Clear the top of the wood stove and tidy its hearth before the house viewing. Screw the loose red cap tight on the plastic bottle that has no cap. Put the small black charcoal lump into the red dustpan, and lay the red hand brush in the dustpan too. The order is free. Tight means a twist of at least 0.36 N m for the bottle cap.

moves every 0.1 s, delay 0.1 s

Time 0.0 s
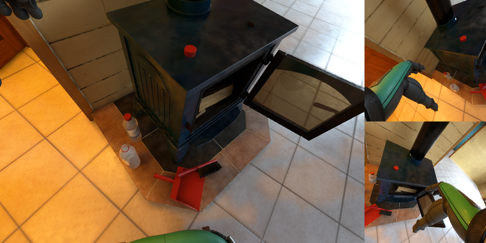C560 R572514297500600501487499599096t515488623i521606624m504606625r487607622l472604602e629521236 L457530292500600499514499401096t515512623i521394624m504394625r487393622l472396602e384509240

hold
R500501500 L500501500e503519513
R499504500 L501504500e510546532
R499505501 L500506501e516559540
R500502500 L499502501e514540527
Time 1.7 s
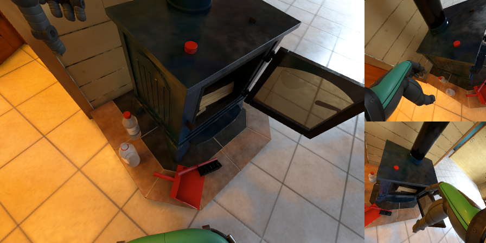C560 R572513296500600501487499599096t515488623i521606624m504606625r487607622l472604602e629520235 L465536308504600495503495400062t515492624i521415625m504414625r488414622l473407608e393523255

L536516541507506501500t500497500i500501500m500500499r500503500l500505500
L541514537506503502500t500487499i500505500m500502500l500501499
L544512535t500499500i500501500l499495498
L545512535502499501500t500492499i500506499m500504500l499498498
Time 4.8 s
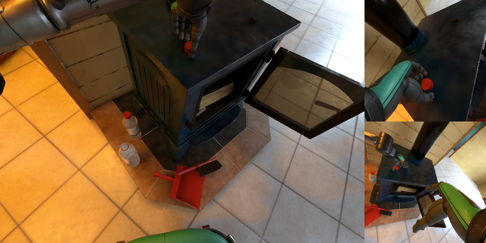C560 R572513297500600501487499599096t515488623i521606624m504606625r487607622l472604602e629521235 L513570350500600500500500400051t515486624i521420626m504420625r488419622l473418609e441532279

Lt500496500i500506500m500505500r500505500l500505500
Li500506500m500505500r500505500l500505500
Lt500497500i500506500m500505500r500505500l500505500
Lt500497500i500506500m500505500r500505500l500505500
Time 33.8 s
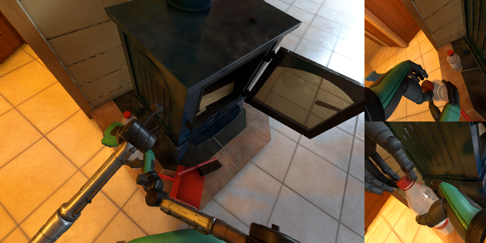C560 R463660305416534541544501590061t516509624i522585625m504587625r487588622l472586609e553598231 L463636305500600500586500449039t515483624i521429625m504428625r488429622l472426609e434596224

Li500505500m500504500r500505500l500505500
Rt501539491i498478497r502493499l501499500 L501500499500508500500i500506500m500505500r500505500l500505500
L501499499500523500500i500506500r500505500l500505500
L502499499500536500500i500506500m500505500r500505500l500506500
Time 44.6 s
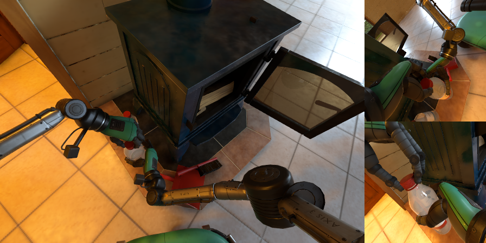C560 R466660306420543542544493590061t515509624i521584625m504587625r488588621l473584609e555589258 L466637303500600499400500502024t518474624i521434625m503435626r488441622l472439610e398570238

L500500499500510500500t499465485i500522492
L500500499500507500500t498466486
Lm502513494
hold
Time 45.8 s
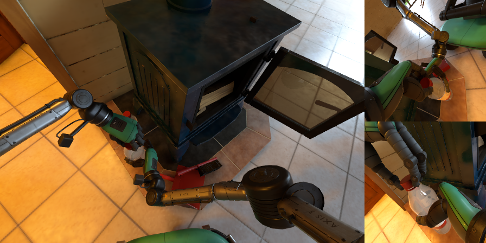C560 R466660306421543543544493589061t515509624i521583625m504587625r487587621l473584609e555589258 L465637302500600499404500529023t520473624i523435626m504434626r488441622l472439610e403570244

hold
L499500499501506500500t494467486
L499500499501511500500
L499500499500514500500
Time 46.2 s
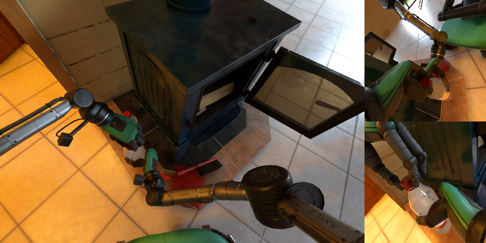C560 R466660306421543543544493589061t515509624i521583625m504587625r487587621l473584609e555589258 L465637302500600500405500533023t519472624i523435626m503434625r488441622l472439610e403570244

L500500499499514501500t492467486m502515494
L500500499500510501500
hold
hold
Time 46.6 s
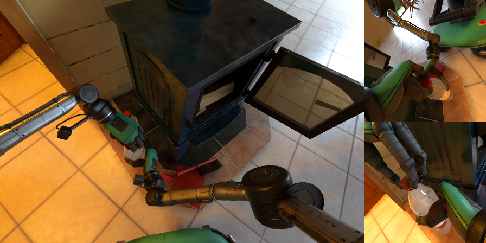C560 R466660306421543543545492589061t515509624i521583625m504587625r487587621l473583609e555589258 L465637302500600499411500546022t520472624i523435626m504434625r488441622l472439610e406570247

Rt501531495i500486498m501491499r500495500l500498500 L500500499499493500500e495497497
Rt500511500i500495500m500497500r500498500l500499500 L500500498499485500500t491468486
Rt500499500i500501500m500501500r500501500l500501500 L500499498499480500500
Rt500499500i500501500r500502500 L500500499500480500500
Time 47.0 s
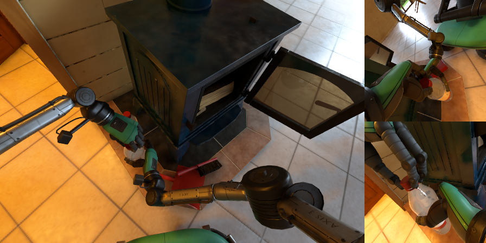C560 R466660306421543543545493589063t515507624i521583625m503587625r487587621l472583609e554589258 L465638302500600499406500533023t516472624i523436625m504433626r488441622l472439610e404569246

Rt500499500i500503500m500503500r500503500l501501500 L499499500500480500500
Rt500499500i500503500m500503500r500503500l501503500 L500498500500481500500t503468487i497517493m501519492r500503499
Rt499494499i500506500m500506500r500505500l500508499 L500498500500484500500t509468488i497514494r501505498
Rt499489499i500510500m500510500r500510500l500512497 L500499501500488500500t511474493i498510496m500518493
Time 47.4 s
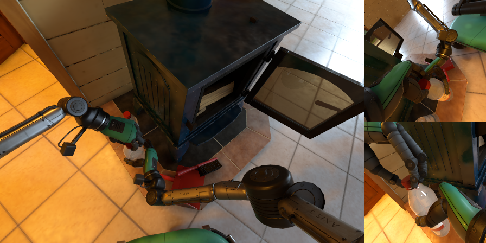C560 R466660306421543542544493590068t516505624i521586625m503590625r487590621l473587609e555589259 L465638302500600498400500506022t503473622i522440624m506431626r487439622l472439610e399570240

Rt499484499i500514500m500515500r500511500l499513495 L497504504500492500500t512478494i498508497m499516494r501504498
R501499499t500486499i500514499m500513500r500512500l499512494 L492509508500494500500t511476493
R508495494t500493499i500509499l499507496 L486517512501494500500t508474492i498510496r500501500
R517490488i500504499l500504498 L483521516501492500500
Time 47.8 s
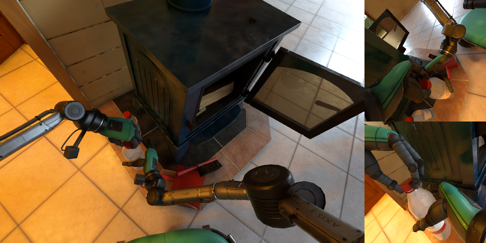C560 R467660306420544542544493590096t515488623i521603625m503605625r487604622l472602603e555588259 L463641304500600498400500495024t512475624i521437625m505433626r488443621l472439610e399570238

R526485484 L481524517501491500500
R529483482 L482524517501491500500t504473491i499513495r500499500
R528484482 L484526514501493501500t505469489i499515495m501515494
R523486484 L488526511500495501500t505466487i499517494m501516493
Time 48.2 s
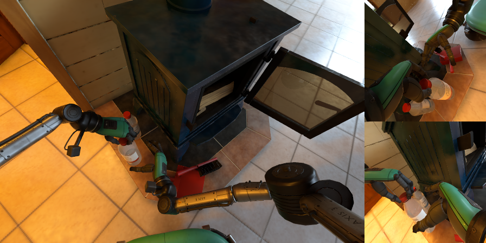C560 R477654299421544542544493590096t515488623i521603625m503607625r487606622l472605602e567587260 L456651311500600498401500483024t513474624i521437625m505433626r488442621l472439610e401573238

R519489487i500503499 L492525507500496500500t505465487r500502499
R514492490 L495523505501497500500i499518493e510505505
R508496495 L497521502m500517493
R502498498 L498518502
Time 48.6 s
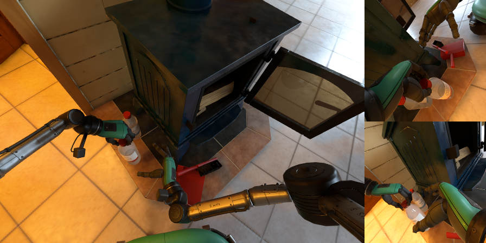C560 R484650294421544542544493590096t515488623i521605624m503607625r487606622l472604602e577585259 L452661313500600499402500478023t514474624i521437625m505433626r488444620l472439610e407576240

L499516500
L501513500
L500510500t505466486m501517492
L500508500
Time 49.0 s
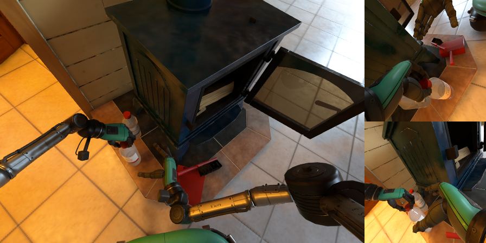C560 R484650294421544542544493590096t515488623i521606624m503607625r487606622l472604602e578585259 L452668313500600499402500478023t514473624i522437625m504433626r488444620l472439610e411578242

L500504500
hold
hold
hold
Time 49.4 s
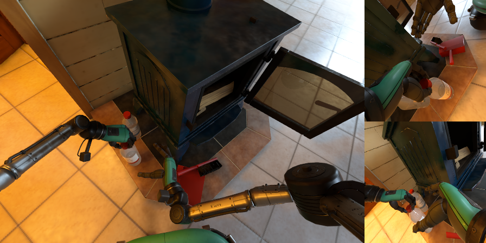C560 R484650294420543542544493590096t515488623i521606624m503607625r487606622l472604602e577585259 L452670313500600499402500478023t515474624i522437625m505433626r488444620l472439610e413579242

hold
L500498500
R501500500
hold
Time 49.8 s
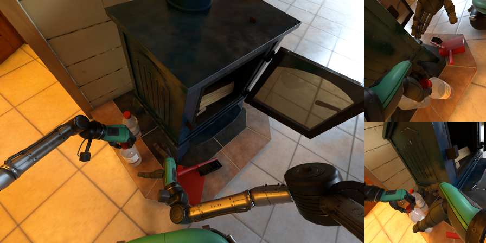C560 R484650294420543542544493590096t515488623i521606624m503607625r487606622l472604602e577585259 L452670313500600499402500478023t515474624i522437625m505433626r488444620l472439610e413579242

L500498500
hold
hold
Lt505466486
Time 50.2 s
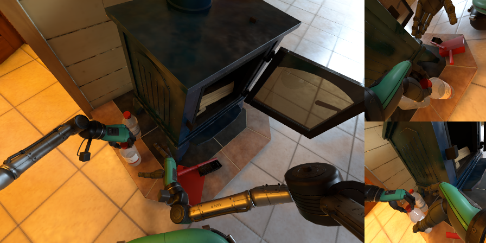C560 R484650294420543542544493590096t515488623i521606624m503607625r487606622l472604602e578585259 L452670313500600499402500478023t515474624i522437625m505433626r488444620l472439610e412579242

hold
L500499500
hold
hold
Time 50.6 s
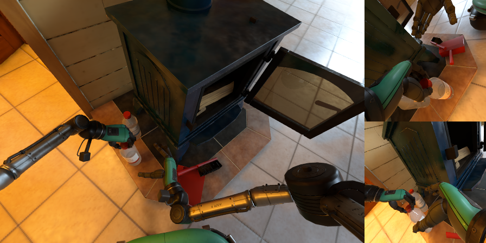C560 R484650294420543542544493590096t515488623i521606624m503607625r487606622l472604602e578585259 L452670313500600499402500478023t517474624i522437625m505434625r488444620l472439610e412579242

hold
hold
hold
hold
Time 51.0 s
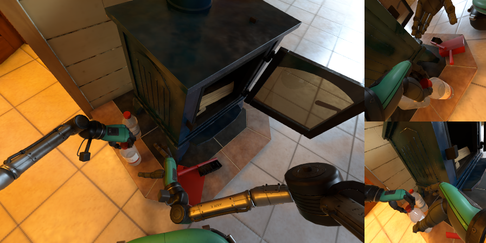C560 R484650294420543542544493590096t515488623i521606624m503607625r487606622l472604602e578585259 L452670313500600499402500478023t517473624i522437625m505434625r488444620l472439610e412579242

hold
hold
hold
hold
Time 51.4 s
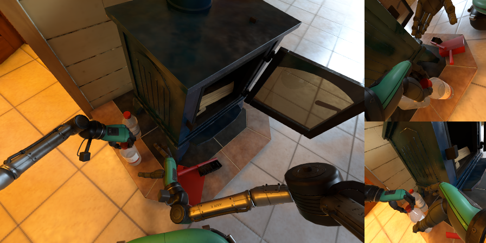C560 R484650294420543542544493590096t515488623i521606624m503607625r487606622l472604602e578585259 L452670313500600499402500478023t517473624i522437625m505434625r488444620l472439610e412579242

Lt501466486
hold
hold
hold
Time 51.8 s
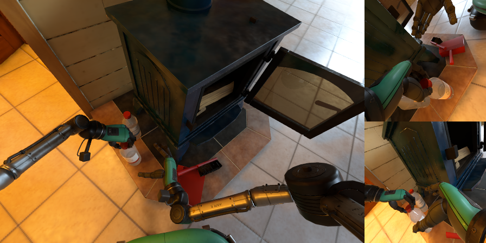C560 R484650294420543542544493590096t515488623i521606624m503607625r487606622l472604602e578585259 L452670313500600499402500478023t517473624i522437625m505434625r488444620l472439610e412579242

hold
hold
hold
hold
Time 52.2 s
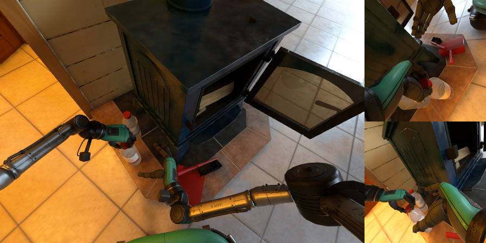C560 R484650294420543542544493590096t515488623i521606624m503607625r487606622l472604602e578585259 L452670313500600499402500478023t516473624i522437625m505434625r488444620l472439610e412579242

hold
hold
hold
hold
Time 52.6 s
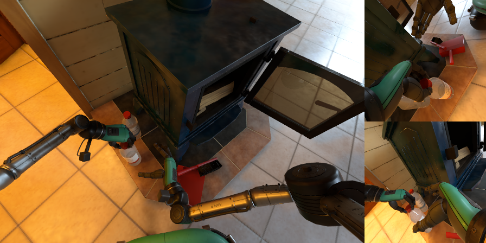C560 R484650294420543542544493590096t515488623i521606624m503607625r487606622l472604602e578585259 L452670313500600499402500478023t516473624i522437625m505434625r488444620l472439610e412579242

hold
hold
hold
hold
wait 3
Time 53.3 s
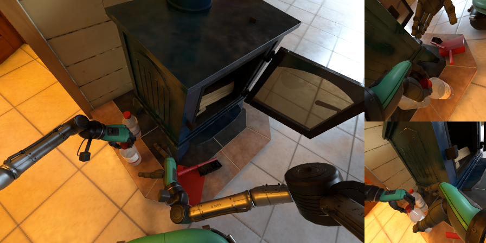C560 R484650294420543542544493590096t515488623i521606624m503607625r487606622l472604602e578585259 L452670313500600499402500478023t516473624i522437625m505434625r488444620l472439610e412579242

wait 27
Lt501466487m500517492
hold
hold
hold
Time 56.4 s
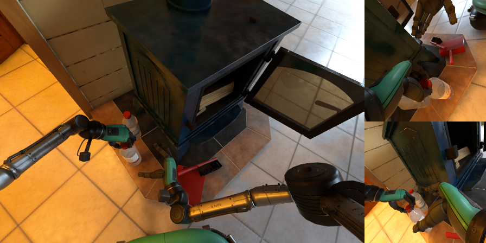C560 R484650294420543542544493590096t515488623i521606624m503607625r487606622l472604602e578585259 L452670313500600499402500478023t516474624i522437625m504434625r488444620l472439610e412579242

hold
hold
hold
hold
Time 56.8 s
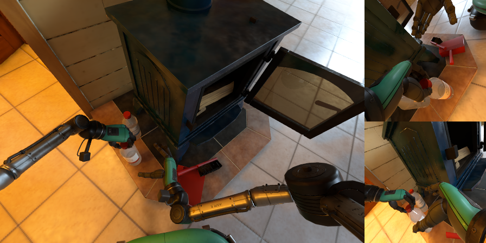C560 R484650294420543542544493590096t515488623i521606624m503607625r487606622l472604602e578585259 L452670313500600499402500478023t515474624i522437625m504434625r488444620l472439610e412579242

hold
hold
hold
Ri499500500m500493501r500499500
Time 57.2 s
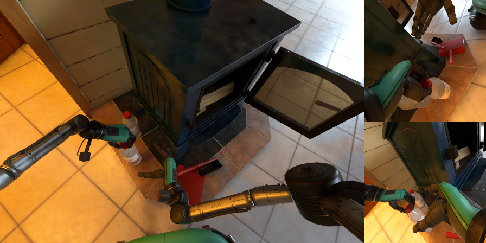C560 R484650294420543542544493590096t515488623i521606624m503607625r487606622l472604602e578585259 L452670313500600499402500478023t515474624i522437625m504434625r488444620l472439610e412579242

Ri497500500m501467495r500480501l501492504
Ri495500500m502444473r501448487l503463506
Rm502448456r503438457l507439487
Ri497500500m504472460r502458447l506446461
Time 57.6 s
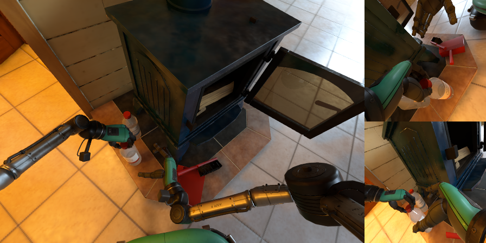C560 R484650294420543542544493590086t515488623i518605624m502572618r487582622l473592608e578585259 L452670313500600499402500478023t515474624i522437625m504434625r488444620l472439610e412579242

Rm502492476r502485463l506474453
Rm500498493l501496470
Rm500500495l500500491
Rm500500497r500500498l500500498
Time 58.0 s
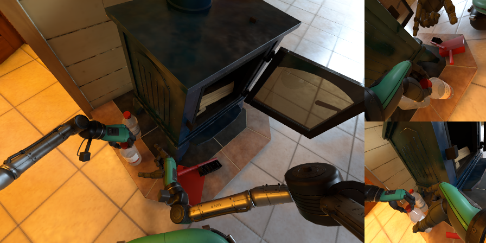C560 R484650294420544542544493590072t515487623i515605624m506543577r490539570l479539563e578585259 L452670313500600499402500478023t515474624i522437625m504434625r488444620l472439610e412579242

Rl500500498
R506497498t500512502i499490502r500501496 Lt501482495i499509497m501509496
R517494496499501501500t500517502i499485502 Lt500499500i500501500m500501500
R531490493498502501500t500517501i500485501 Lt500501500i500499500m500499500r500499500l500499500
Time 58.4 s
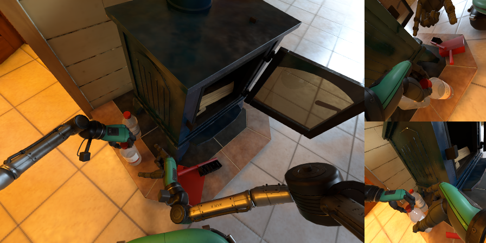C560 R485650294420544542544493590068t515490623i515603624m506543574r490539568l479539560e578584259 L452670313500600499402500478024t515474624i522437625m504433625r488444620l472439610e412579242

R542487490497502502500t500512500i500490500e537482499 Lt500501500i500498500m500498500r500498500l500498500
R550484489496502502500t500511500i500490500e543477497 Lt500501500i500498500m500498500r500497500l500497500
R554482489496503502500i500491500e545473493 Lt500502500i500497500m500498500r500496500l500496500
R555482488496503502500t501507500i501497500e545471489 Lt500507499i500492500m500493499r500490501l500491500
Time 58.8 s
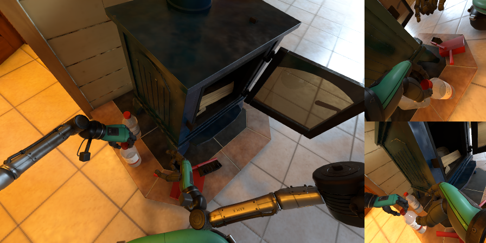C560 R500645290421544543546498589041t515509624i515586626m506543574r490540566l479539560e592578258 L452669314500600499402500478029t515476625i522434625m504431626r488442620l472437610e412579242

R556482488496503502500t501519497i501486498m500500497r500500498l500500498e544467486 Lt500511499i500487500m500488499r500484501l500486501
R556482487496503502500t500499500i500499500m500501500r501500500l501500500e542464483 L500494500t500514500i499483500m500484500r500480501l498479500
R556481488496503502500t500510498i501486498m500500499r500500499l500500499 L500483500t500514500i499484500m500485500r500478500l500481499
R556480489497503502500t500491501i500505500m500500502r500500501l500500501 L498469499m500492500r500485500l501488498
